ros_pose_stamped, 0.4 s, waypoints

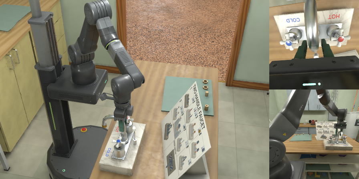R 420 -460 158, 0 0 -100, 1 100 0, 38. Base. Camera 710 -1483 1171, -18 77 -61, 98 22 0
pose: {position: {x: 0.4195, y: -0.4601, z: 0.1580}, orientation: {x: 0.005, y: 1.000, z: 0.000, w: 0.000}}
gripper: {position: 0.0377}
base: {forward: 0.0000, left: 0.0000, turn_left: 0.000}

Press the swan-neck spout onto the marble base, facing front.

pose: {position: {x: 0.4159, y: -0.4557, z: 0.2370}, orientation: {x: 0.005, y: 1.000, z: 0.000, w: 0.000}}
gripper: {position: 0.0777}
base: {forward: 0.0000, left: 0.0001, turn_left: 0.000}
